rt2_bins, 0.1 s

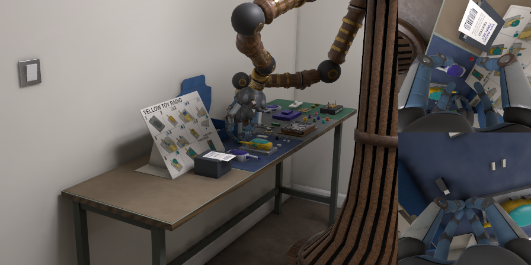R 536 101 23, 1 0 -100, -49 87 0, 3, tips 0 -12 176, 16 0 178, 0 11 176, -15 1 177. L 391 354 167, 33 12 -94, 22 96 20, 80, tips 0 50 179, 50 0 179, 0 -50 179, -50 0 179. Base. Camera -688 2228 783, 54 -79 -28, -83 -56 -1

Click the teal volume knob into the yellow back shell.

0 127 126 128 128 128 112 253 128 128 128 128 128 128 128 128 128 129 128 128 128 128 128 128 128 128 151 128 128 128 128 128 128 128 128 128 128 128 128 128 128 128
